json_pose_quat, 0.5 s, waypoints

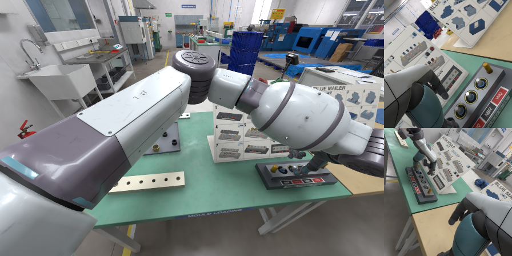R 777 -587 1033, 0 1 -100, 35 94 1, 45, tips 21 13 153, 21 103 155, 9 54 93. L 677 -202 940, 3 15 -99, -98 -19 -5, 36, tips 22 -19 153, 22 -95 155, 9 -56 86. Base. Head 26 39. Camera 222 36 1373, 70 33 -64, 43 -90 0
{"right": {"position": [0.777, -0.587, 1.033], "rotation": [0.002, -0.177, -0.984, -0.004], "gripper": 0.045, "thumb": [0.021, 0.013, 0.153], "index": [0.021, 0.103, 0.155], "middle": [0.009, 0.054, 0.093]}, "left": {"position": [0.677, -0.202, 0.940], "rotation": [0.065, -0.771, 0.632, 0.037], "gripper": 0.036, "thumb": [0.022, -0.019, 0.153], "index": [0.022, -0.095, 0.155], "middle": [0.009, -0.056, 0.086]}, "base": [0.000, 0.000, 0.000], "head": [0.447, 0.689]}

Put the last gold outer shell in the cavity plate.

{"right": {"position": [0.777, -0.586, 1.033], "rotation": [0.001, -0.177, -0.984, -0.003]}, "left": {"position": [0.615, -0.025, 0.970], "rotation": [0.038, -0.646, 0.762, 0.013], "gripper": 0.035, "thumb": [0.021, -0.020, 0.153], "index": [0.022, -0.096, 0.155], "middle": [0.009, -0.055, 0.092]}}
